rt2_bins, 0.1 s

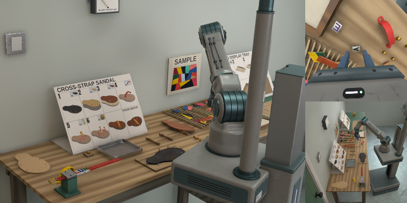R 340 -489 51, 0 0 -100, -40 92 -1, 40. Base. Camera -522 1420 837, 51 -80 -32, -83 -55 4

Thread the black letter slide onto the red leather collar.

0 127 128 121 128 128 129 163 128 128 128
